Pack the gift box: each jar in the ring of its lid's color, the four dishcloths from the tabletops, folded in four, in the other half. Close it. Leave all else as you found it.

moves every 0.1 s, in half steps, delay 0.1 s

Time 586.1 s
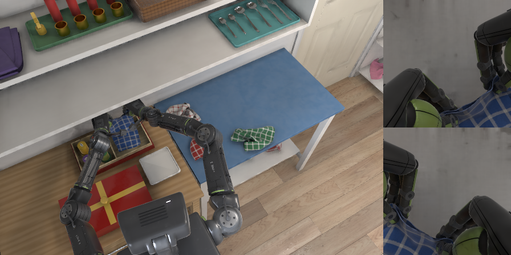C557 R409807475452583528447447566000t516537625i522550626m504549626r488547621l472590609e506758405 L387807463500583556529553420000t515464625i522451625m504453625r487453622l473451610e379787342

L498500500500498500500
L501498496
R501496496500500500500
R501498496
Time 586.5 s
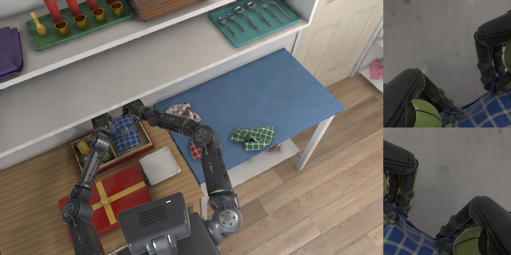C557 R408808476452583529447447566000t516537625i522550626m504549626r488547621l472590609e503759404 L387808464500583555530553421000t515464625i522451625m504453625r487453622l473451610e380786343

hold
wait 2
R501498494
hold
hold
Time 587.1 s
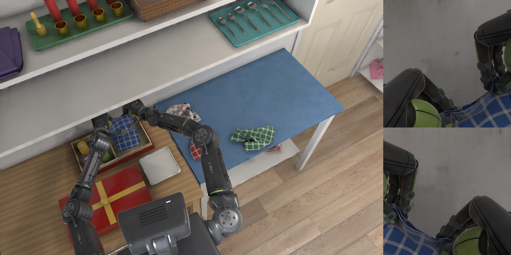C557 R408808476452583528447447566000t516537625i522550626m504549626r488547621l472590609e503759404 L387808464500583556530553421000t515464625i522451625m504453625r487453622l473451610e380786343

hold
R499500496 L499500496500502500500
R499504496 L499504496
R499508496500502500500 L499508498
R501510496 L499510498498502500500
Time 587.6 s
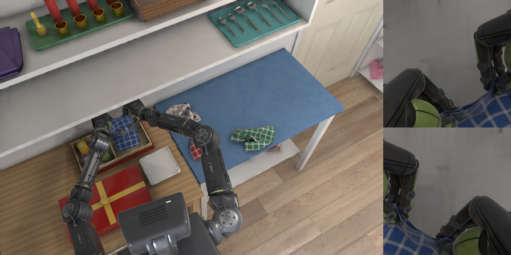C557 R408808476452583528447447566000t516537625i522550626m504549626r488547621l472590609e503759405 L387808464500583555529553420000t515464625i522451625m504453625r487453622l473451610e380787342

R501508496498502500500 L499508498
R501508494 L499506496500502498500
R499508494500502500500 L501508496
R499510494500504500500 L499510498500502500500
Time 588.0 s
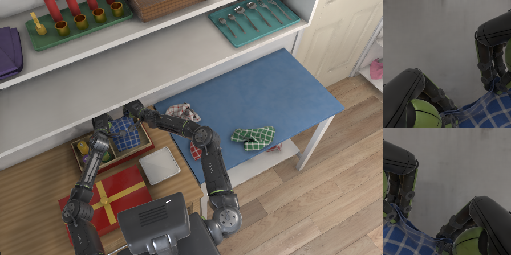C557 R408811476453584528448448568000t516537625i522550626m504549626r488547621l472590609e503761405 L386811464502584555528552420000t515464625i522451625m504453625r487453622l473451610e380787342

R499510496 L499510498
R501508496500502500500 L499508496500502500500
R501510496 L499508496500504500500
R501510494500502500500 L499510496e501494502
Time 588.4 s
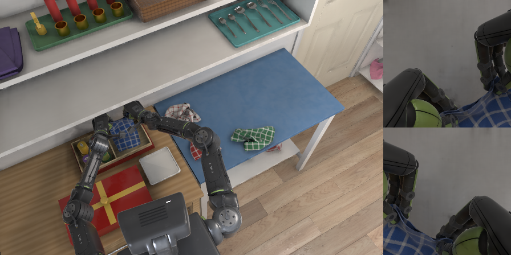C557 R408813476454584529449448569000t516537625i522550626m504549626r488547621l472590609e503764405 L386813464502584555527552419000t515464625i522451625m504453625r487453622l473451610e381788342

R500508492 L499508494
R502506492500502500500 L501506494500502500500
R502508492 L501510494
R501508494500502500500 L501510494
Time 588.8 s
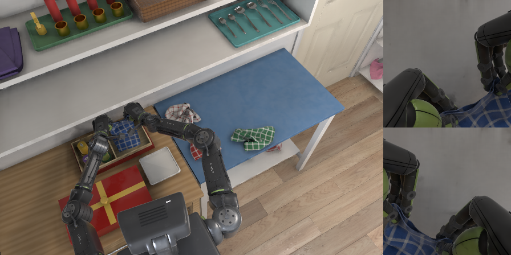C557 R408816475454584529450448570000t516537625i522550626m504549626r488547621l472590609e504766405 L386816464503584555526552419000t515464625i522451625m504453625r487453622l473451610e380788342

R501508494 L502508492498502500500
R502508492500502500500 L500506492
R502508490 L500506492500502500500
R502508490500502500500 L502508492
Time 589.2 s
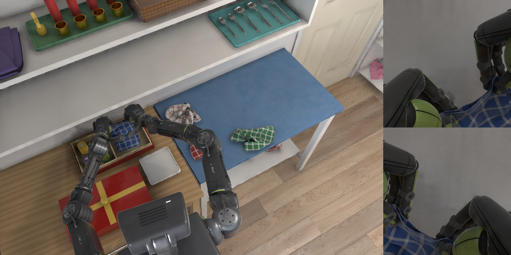C557 R408818474454584530451448570000t516537625i522550626m504549626r488547621l472590609e505768405 L386818463504584554525551418000t515464625i522451625m504453625r487453622l473451610e380789341

R502506492 L502508492
R502508492 L502506492500502500500
R502508490500502500500 L502506492
R502506490 L502508492
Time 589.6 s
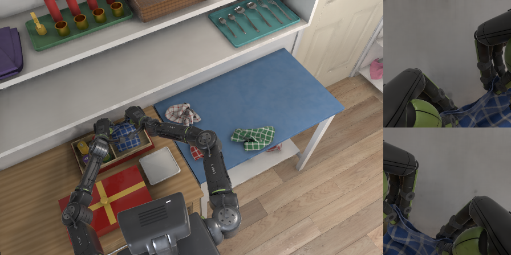C557 R408820473455584530452448571000t516537625i522550626m504549626r488547621l472590609e506770405 L386820462505584554524551418000t515464625i522451625m504453625r487453622l473451610e379790340

R502504490 L502508490500502500500
R504506491500502500500 L502506490
R502508490 L502506490
R502508490 L502506490
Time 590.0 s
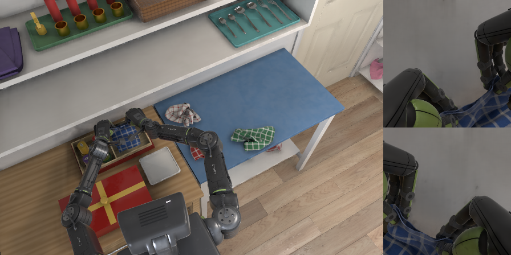C557 R409822471455584531453448572000t516537625i522550626m504549626r488547621l472590609e507772405 L387822461505584554523551417000t515464625i522451625m504453625r487453622l473451610e378792339

R504506491 L502506490500502500500
R504506491500502500500 L502506490
R502506490 L502506490
R503506488 L503506488502500499500
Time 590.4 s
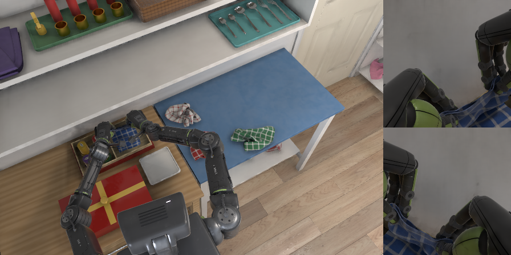C557 R409824470455584531453449572000t516537625i522550626m504549626r488547621l472590609e508774405 L387824460506584553522551417000t515464625i522451625m504453625r487453622l473451610e378793338

R503504488 L502506490
R502504490502500500500 L504506491
R504506491e500504500 L504504491500502500500
R504506491 L503506488
